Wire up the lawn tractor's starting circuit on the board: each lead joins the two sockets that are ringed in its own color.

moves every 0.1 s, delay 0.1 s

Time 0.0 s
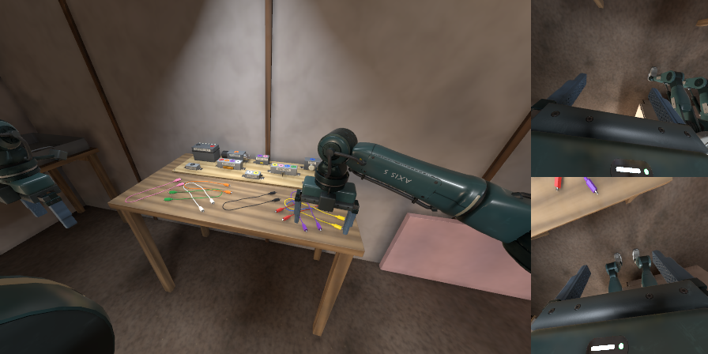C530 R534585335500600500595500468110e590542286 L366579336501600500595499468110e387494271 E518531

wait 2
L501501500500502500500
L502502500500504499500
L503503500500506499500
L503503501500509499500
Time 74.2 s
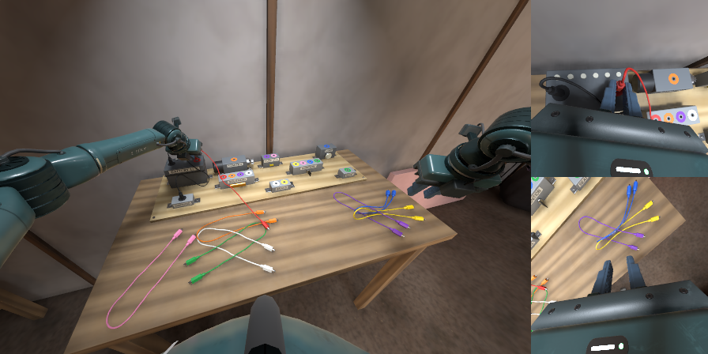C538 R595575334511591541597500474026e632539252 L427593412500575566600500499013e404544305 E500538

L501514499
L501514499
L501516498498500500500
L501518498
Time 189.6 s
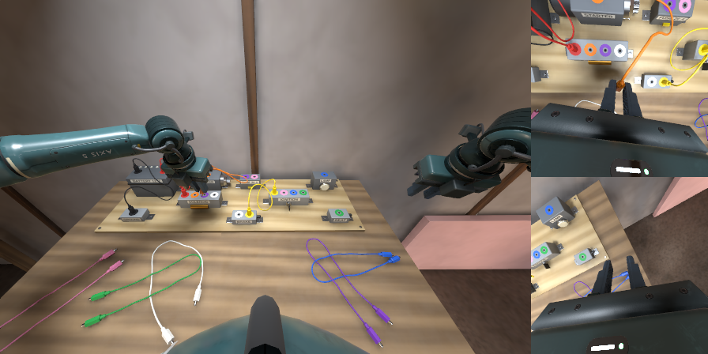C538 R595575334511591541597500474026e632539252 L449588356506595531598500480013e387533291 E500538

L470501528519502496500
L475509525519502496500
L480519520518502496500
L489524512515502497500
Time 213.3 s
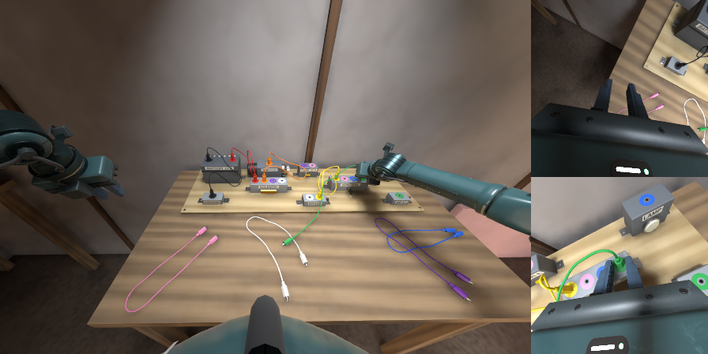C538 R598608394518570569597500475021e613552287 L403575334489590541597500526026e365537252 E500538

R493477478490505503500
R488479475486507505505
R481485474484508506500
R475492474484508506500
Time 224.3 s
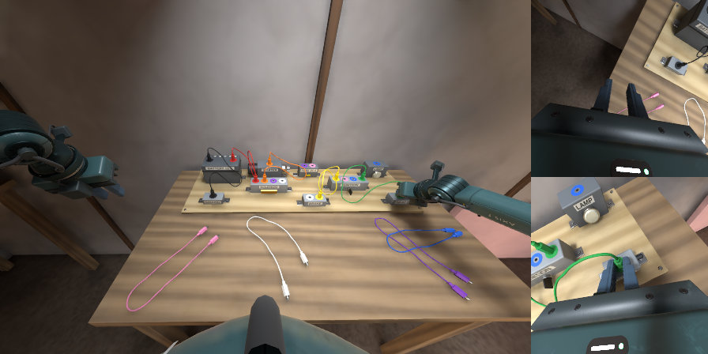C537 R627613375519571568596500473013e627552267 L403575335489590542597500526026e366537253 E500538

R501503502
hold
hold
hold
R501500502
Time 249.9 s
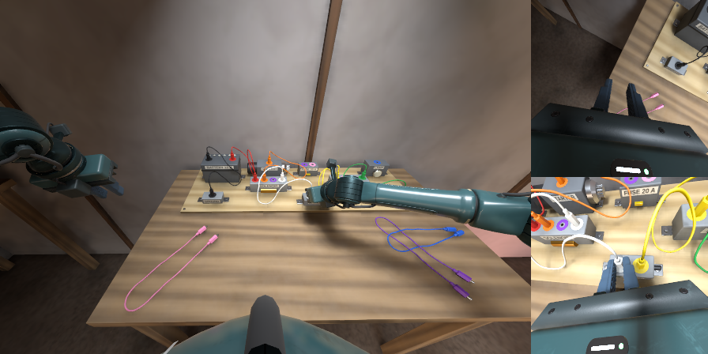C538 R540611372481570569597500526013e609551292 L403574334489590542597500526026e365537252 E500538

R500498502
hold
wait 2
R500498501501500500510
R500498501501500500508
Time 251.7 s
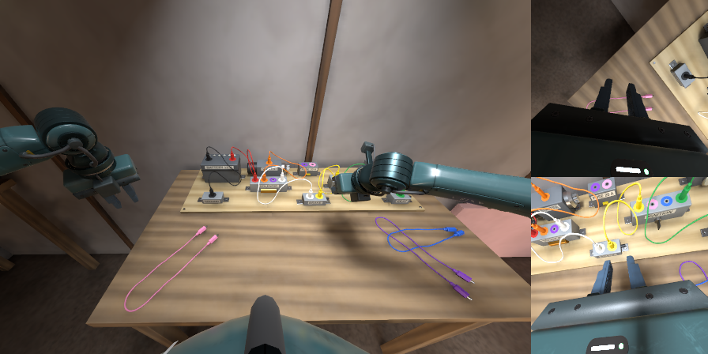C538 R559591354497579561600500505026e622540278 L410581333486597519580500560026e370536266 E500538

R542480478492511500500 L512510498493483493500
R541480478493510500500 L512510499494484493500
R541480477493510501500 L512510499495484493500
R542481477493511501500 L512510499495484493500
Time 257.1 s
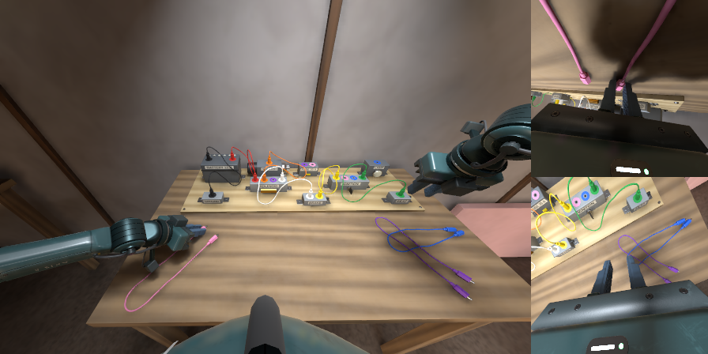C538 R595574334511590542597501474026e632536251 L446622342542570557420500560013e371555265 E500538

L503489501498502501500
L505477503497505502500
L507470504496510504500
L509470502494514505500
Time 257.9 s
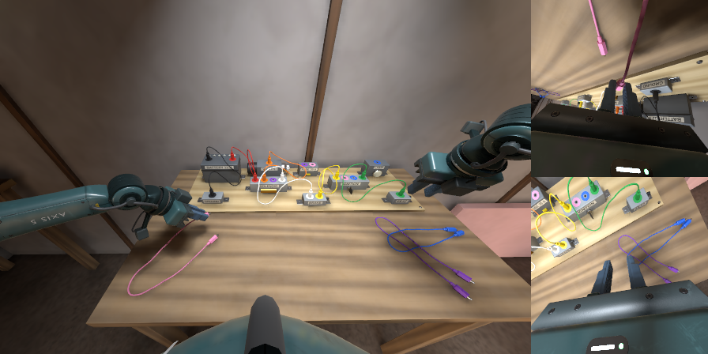C538 R595574334511590542597501474026e632536251 L453603342546581535440500580013e373547272 E500538

L518474495495517508500
L518474495495517509500
L518474495496517509500e517483526
L518474495497517509500
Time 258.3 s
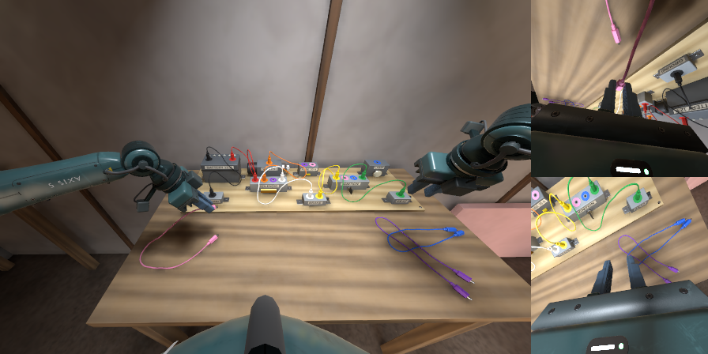C538 R595574334511590542597500474026e632536251 L459593340543588519460500591013e378542282 E500538

L517474495497517509500
L517474495498517509500
L517474496498517510500
L517474496499517510500
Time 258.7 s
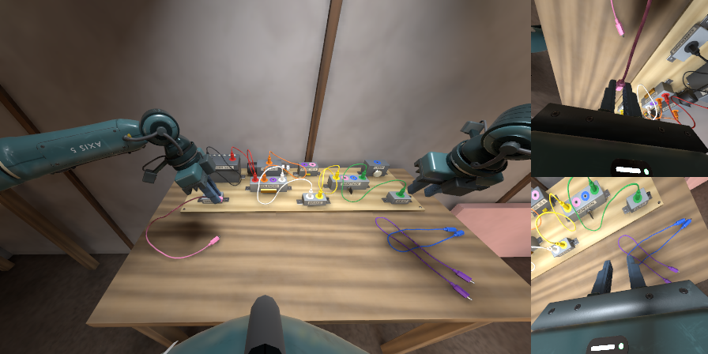C538 R595574334511590542597500474026e632536251 L467581337532595504487500599013e387535292 E500538

L517474496500517509500
L516474496501517509500
L516474497501516510500
L516473497501516510500
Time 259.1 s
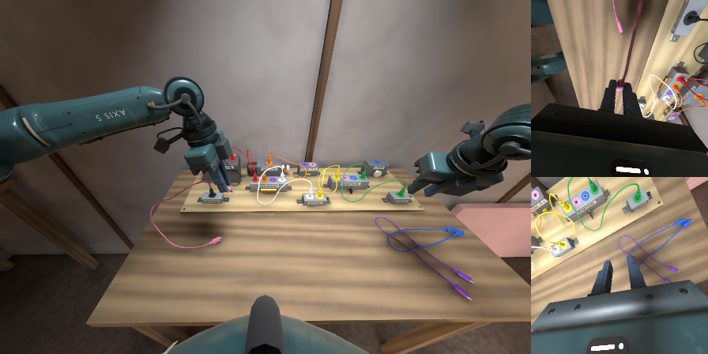C538 R595574334511590542597500474026e632536251 L474569336518598498513500599013e398527300 E500538

L517473497502517509500
L516473498503517509500
L516473498504517509500
L517473498504517509500
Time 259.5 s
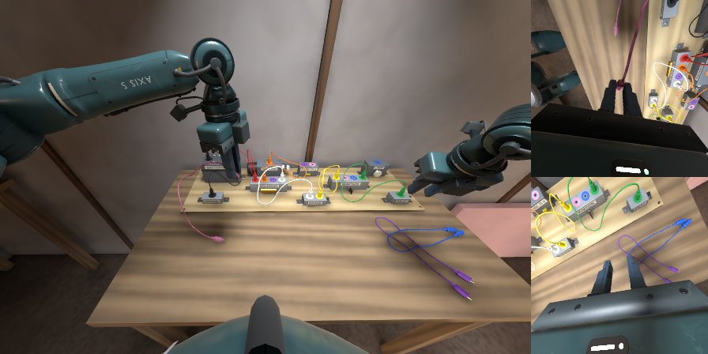C538 R595574334511590542597500474026e632536251 L480559335505600498534501594013e411519305 E500538

L517473499505517509500e530474501
L516473499505517508500e527468495
L516473499506517508500e525468492
L517473500507517507500e525468489
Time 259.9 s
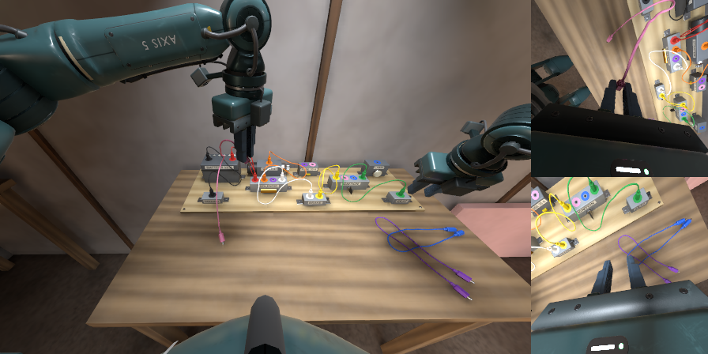C538 R595574334511590541597500474026e632536251 L488546334491599506559501581013e423508305 E500538

L518472500507517507500e525470488
L517472500507517507500e524471485
L517472500508517506500e522476486
L518472500508516505500
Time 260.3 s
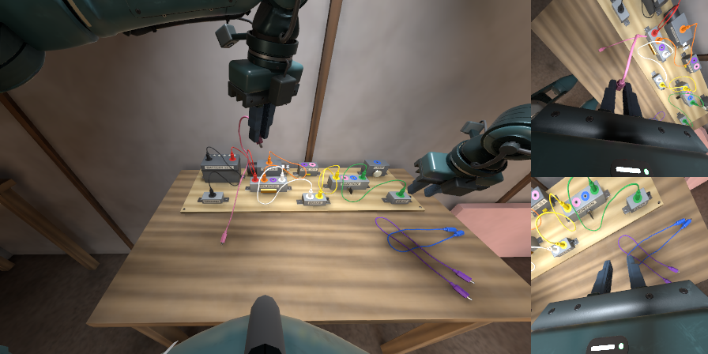C538 R595574334511590541597500474026e632536251 L496534334484597519577501564013e434495300 E500538

L519472500508517505500
L519472501509517505500e517483487
L519471500509517504500e515479482
L519471500510517504500e513483484
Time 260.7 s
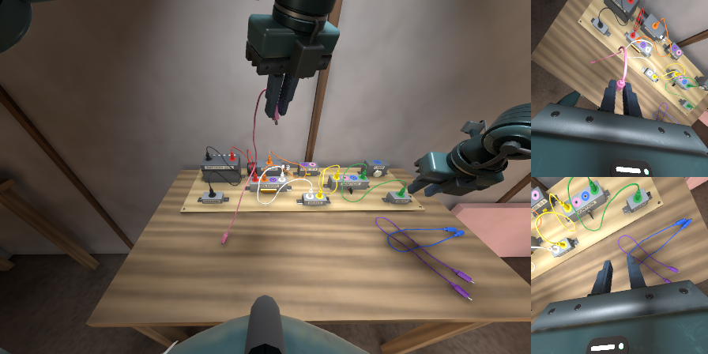C538 R595574334511590542597501474026e632536251 L504522334483592535590500543013e442488295 E500538

L520471500510517503500e511488488
L520472501510517502500e509491490
L520471501510517502500e507492490
L520472500510516502500e507493491
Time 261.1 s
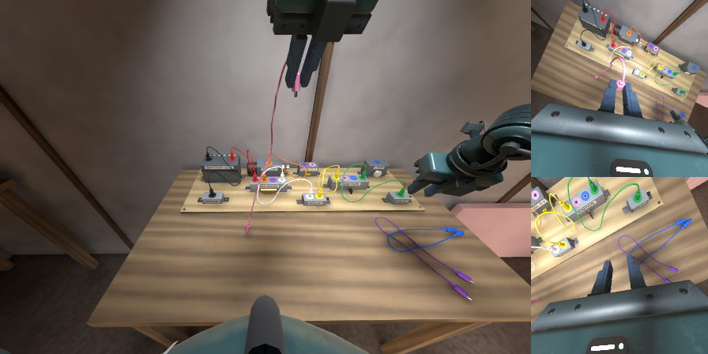C538 R595574334511590541597501474026e632536251 L512510334490586551598500519013e447482289 E500538

L518475499508514500500e504494493
L513482500506511500500
L507490500504506500500
hold
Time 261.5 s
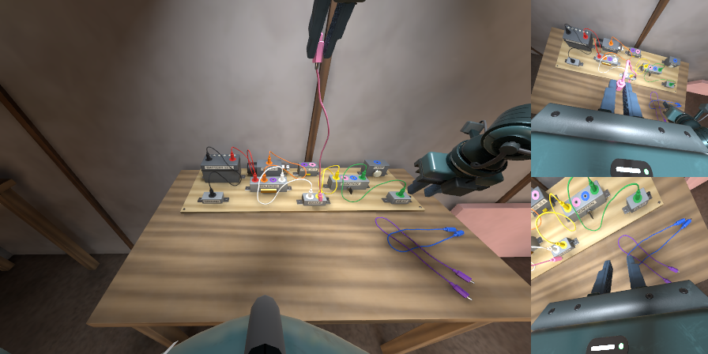C538 R595574334511590542597501474026e632536251 L519501334500580561600500500013e449480286 E500538

hold
hold
hold
L500500500
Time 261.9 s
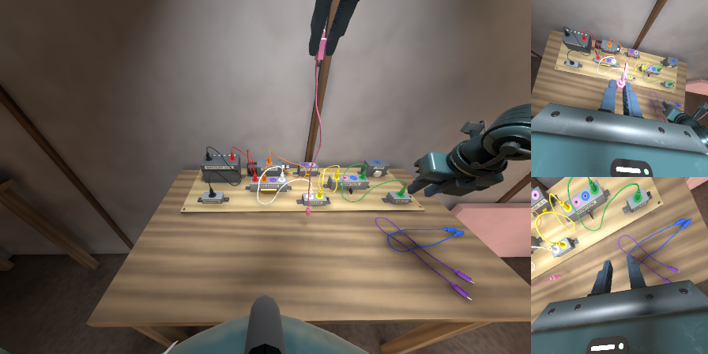C538 R595574334511590542597501474026e632536251 L519501334500579561600500500013e449479286 E500538

hold
hold
B500497498
B501492495
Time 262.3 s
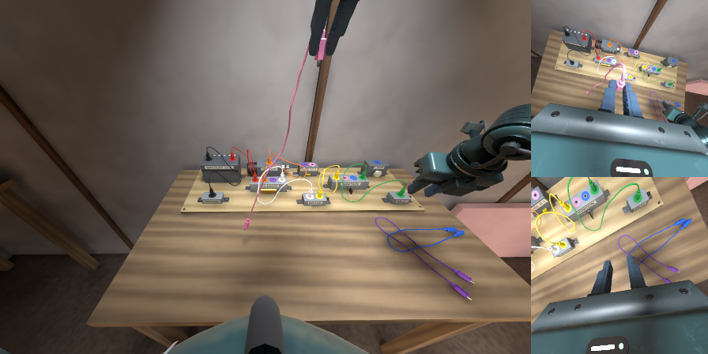C538 R595574334511590542597501474026e632536251 L519501334500579561600500500013e449479286 E500538

B501486492
B502482490
B502478488
B502474485
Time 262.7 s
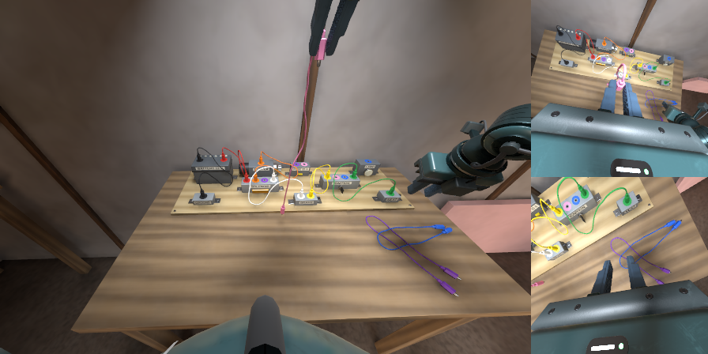C538 R595574334511590542597501474026e631536252 L519501334500579561600500500013e447479285 E500538

B502471483
B503468481
B503466480
B503464479
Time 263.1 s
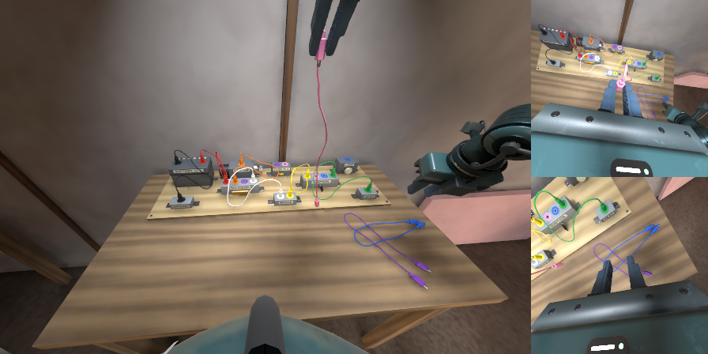C538 R595574334511590542597501474026e632536251 L519501334500579561600500500013e449479286 E500538

B503462479
B503462478
B503462478
B503463478
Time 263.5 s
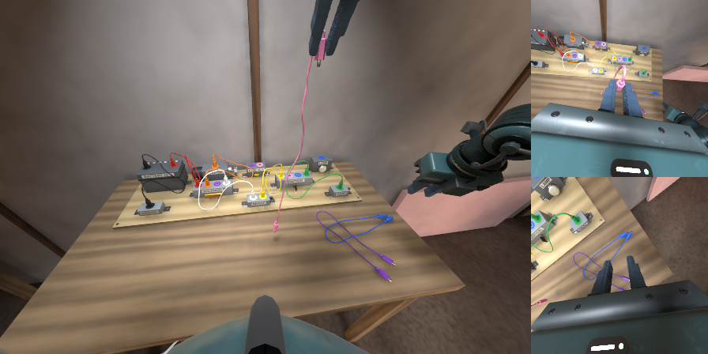C538 R595574334510590542597501474026e630536252 L519501334500579561600500500013e446479285 E500538

B503464479
B503466480
B503468481
B503471483
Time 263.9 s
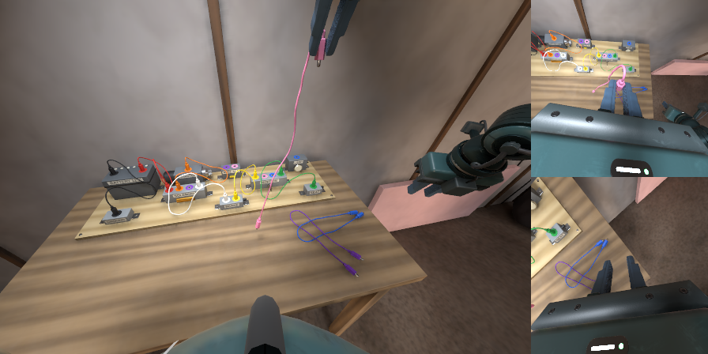C538 R595574334510590542597501474026e630536252 L519501334500579561600500500013e447479285 E500538

B502474486
B502479488
B501483490
B501488492
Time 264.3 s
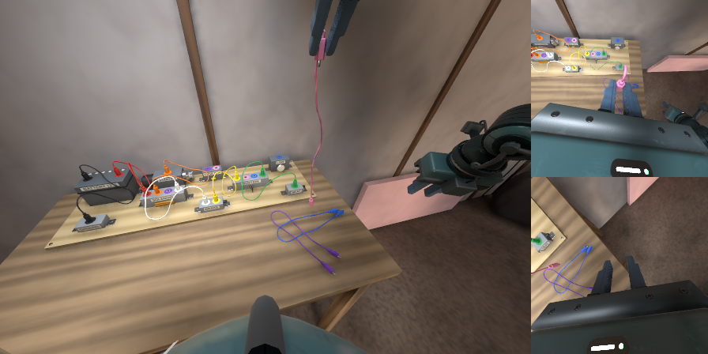C538 R595574334510590542597501474026e631536252 L519501334500579561600500500013e447479285 E500538

B501492495
hold
hold
hold
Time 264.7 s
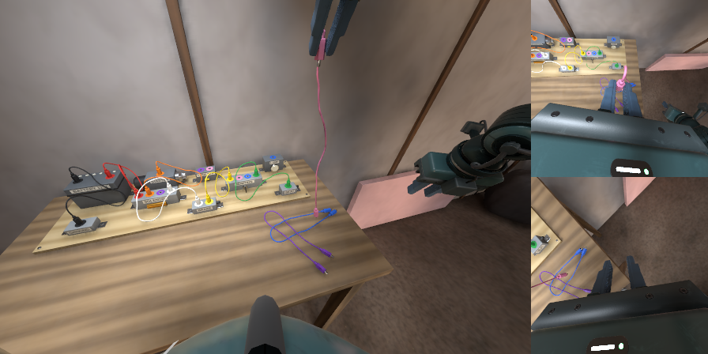C538 R595574334510590542597501474026e632536251 L519501334500579561600500500013e449479286 E500538

hold
hold
hold
hold
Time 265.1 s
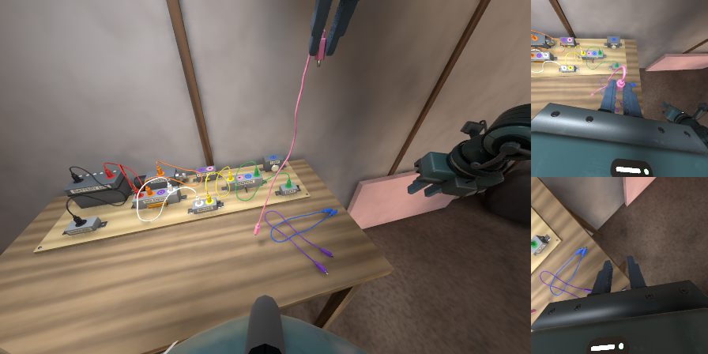C538 R595574334511590542597501474026e632536251 L519501334500579561600500500013e449479286 E500538

hold
hold
hold
hold
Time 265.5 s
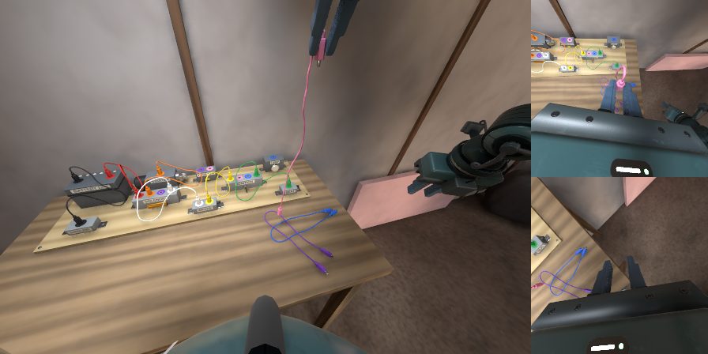C538 R595574334511590542597501474026e632536251 L519501334500579561600500500013e449479286 E500538

L489507495
L476514490
L464521485
L459527483501500500500
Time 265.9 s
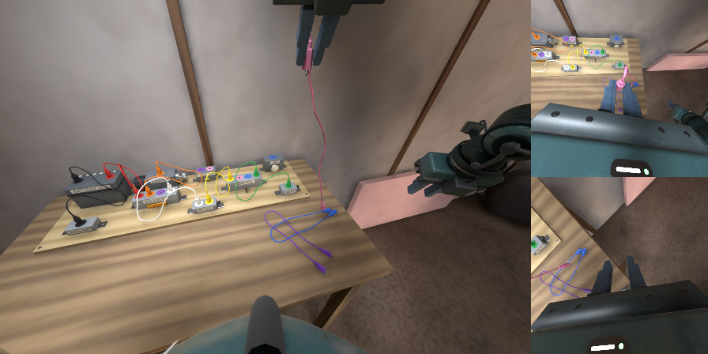C538 R595574334510590542597501474026e632536251 L512505331500579562600500500013e443479286 E500538

L459534485
L463540489
L472547496500500500500
L481552502e479515507
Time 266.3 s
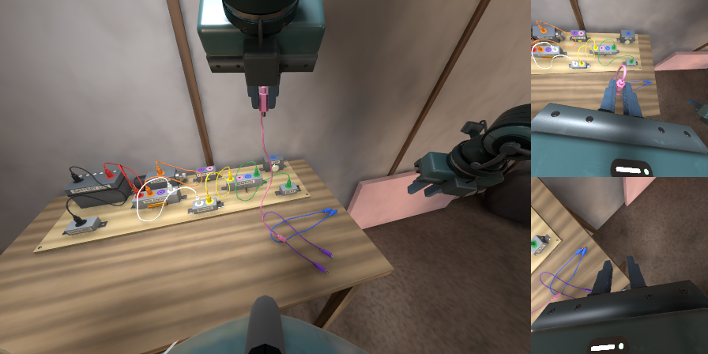C538 R595574334510590542597501474026e632536251 L496520326500577563600500500013e423483287 E500538

L487554508501500500500
L489553513
L488550520501500500500
L484545527
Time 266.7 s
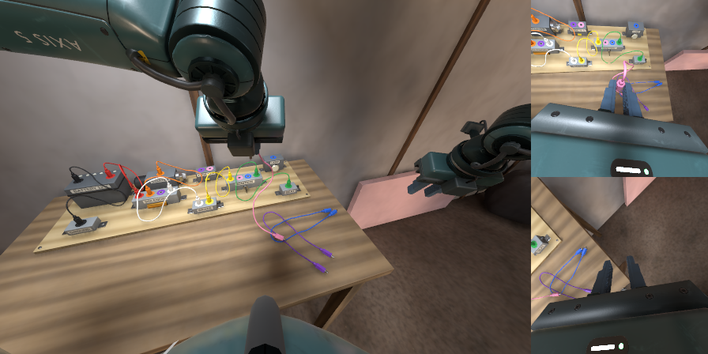C538 R595574334510590542597501474026e632536251 L491540329500577564600500500013e416491292 E500538

L480538535501500500500
L477530540e483522506
L475523544502500501500e483519503
L474518546e484518502
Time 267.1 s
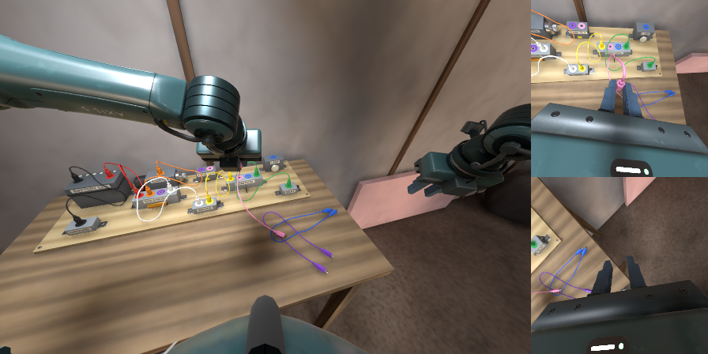C538 R595574334511590542597501474026e632536251 L482558345500576565600500500013e410501296 E500538

L473516548502500500500e486519503
L473515548e488518503
L473515548502500500500e491517503
L473515548
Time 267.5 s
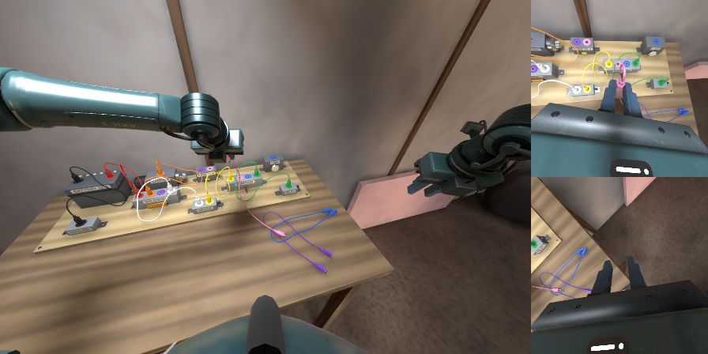C538 R595574334511590542597501474026e632536251 L470565366500575566600500500013e404509298 E500538

L473515548502500500500
L473515548502500500500
L474515547
L474515547502500500500
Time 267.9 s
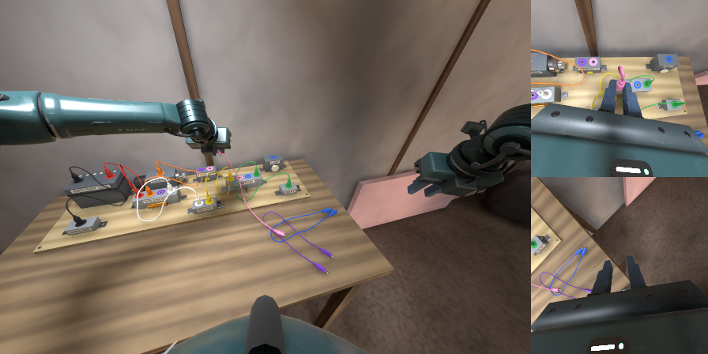C538 R595574334511590542597501474026e632536251 L459572386500573568600500500013e403517300 E500538

L475516547
L474519545502500500500
L475528536502500500500
L477536525502500500500
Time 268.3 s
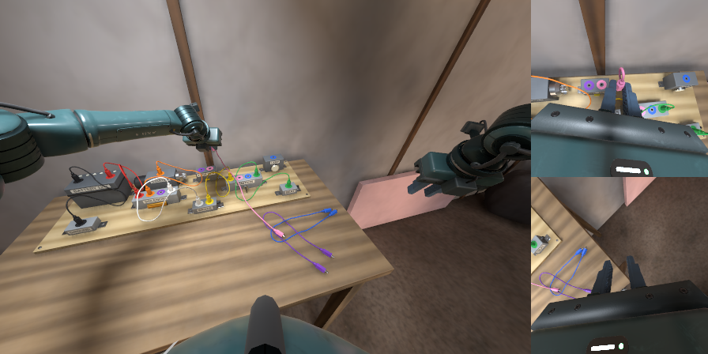C538 R595574334511590542597501474026e632536251 L447580405500572569600500500013e407525305 E500538

L483537513
L488533505
L492524501
L494517500
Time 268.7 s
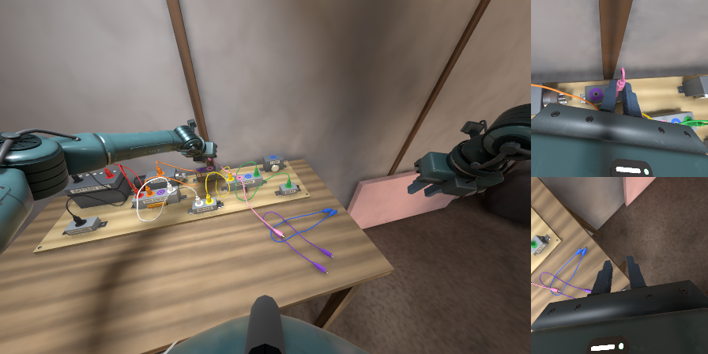C538 R595574334511590542597501474026e632536251 L440595410500571570600500500013e409535307 E500538

L497509500
L499505499
hold
L500501500
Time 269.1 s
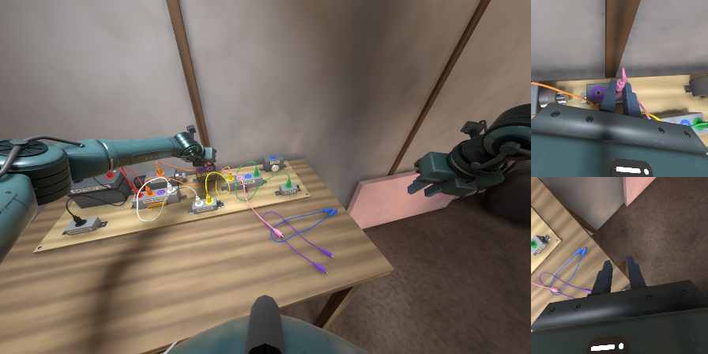C538 R595574334511590542597501474026e632536251 L439599410500571570600500500013e409538307 E500538

hold
hold
hold
hold
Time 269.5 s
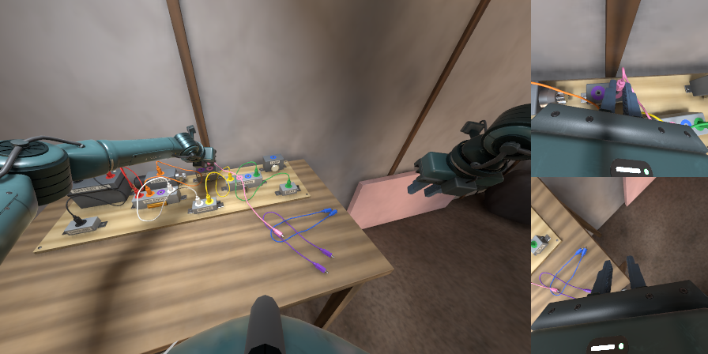C538 R595574334511590542597501474026e632536251 L439599410500571570600500500013e409538307 E500538

hold
L500502499501500500500
L500504498
L499505497501500500500
L499505498
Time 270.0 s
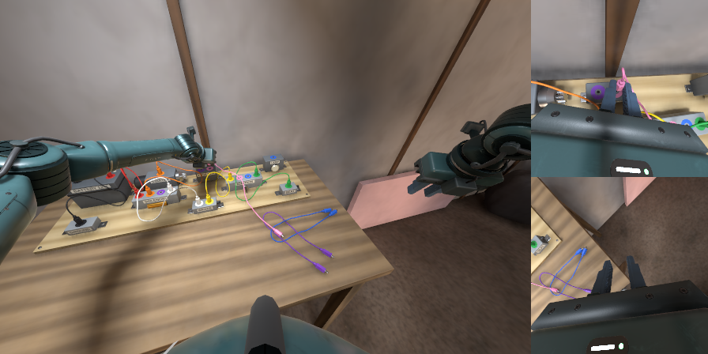C538 R595574334511590542597501474026e632536251 L439600410500571571600500500013e408538307 E500538

L500505499
L500505500
L500504500
L500505500
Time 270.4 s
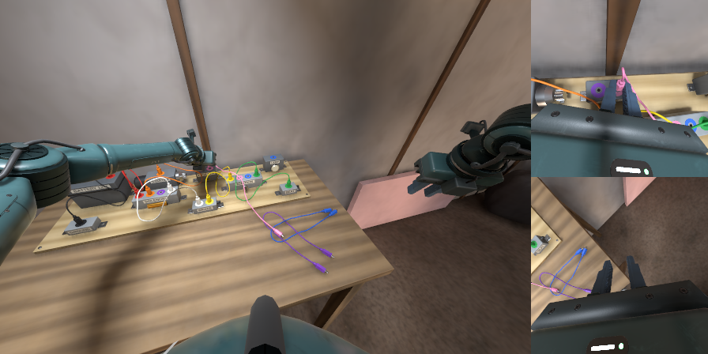C538 R595574334511590542597501474026e632536251 L439601410500570571600500500013e408539307 E500538

L500505500
L500507499e502499501
L500508499
L501509499
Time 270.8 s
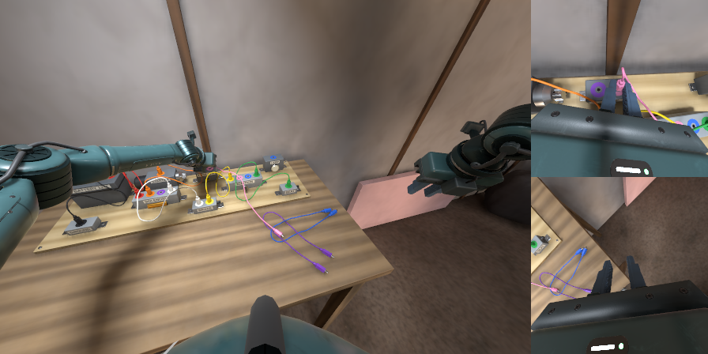C538 R595574334511590542597501474026e632536251 L439603410500570572600500500013e408539307 E500538

L501512499
L500513498
L500515498
L501515498
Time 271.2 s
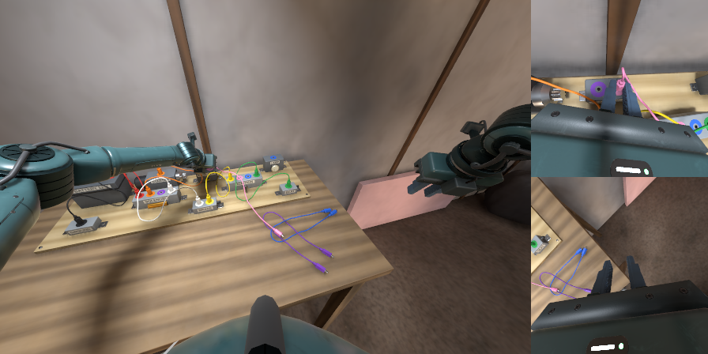C537 R595574334510590542597501474026e632536252 L439604410500569572600500500013e409540307 E500538

L501516498
L501518497
L501521497
L501523497
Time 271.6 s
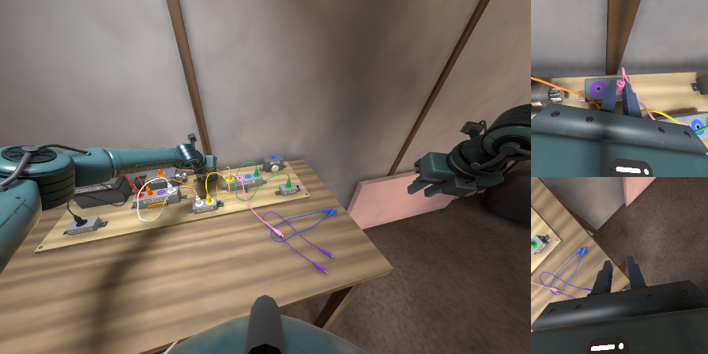C537 R595574334510590542597501474026e632536252 L439605410500568573600500500013e409541308 E500538

L501526496
L501528496
L500503502499500500500
hold
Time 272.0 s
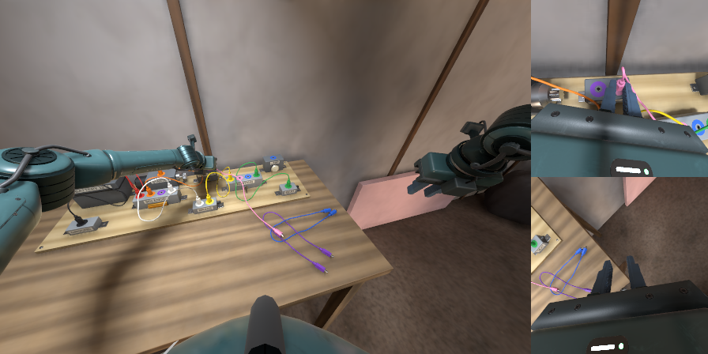C537 R595574335510590542597501474026e632536252 L439605411500566575600500500013e408541308 E500538

L500503502
hold
hold
L500503502
